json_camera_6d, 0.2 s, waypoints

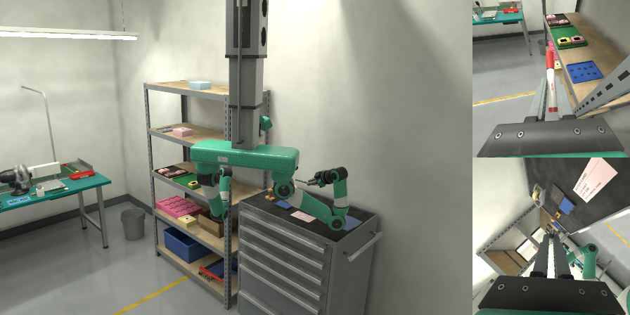R 391 133 1830, -38 23 90, -49 77 -40, 9. L -170 162 2212, -45 30 84, 82 -24 53, 15. Base. Camera 1390, 1 -95 -30
{"right": {"position": [0.391, 0.133, 1.830], "rotation": [0.783, 0.595, 0.181, -0.493, 0.771, -0.402], "gripper": 0.009}, "left": {"position": [-0.170, 0.162, 2.212], "rotation": [-0.354, -0.925, 0.136, 0.817, -0.236, 0.526], "gripper": 0.015}, "base": [0.000, 0.000, 0.000]}

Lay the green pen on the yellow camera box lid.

{"right": {"position": [0.391, 0.133, 1.830], "rotation": [0.783, 0.595, 0.181, -0.494, 0.771, -0.402], "gripper": 0.000}, "left": {"position": [-0.171, 0.161, 2.212], "rotation": [-0.354, -0.925, 0.135, 0.817, -0.236, 0.525], "gripper": 0.000}, "base": [0.007, 0.027, -0.002]}
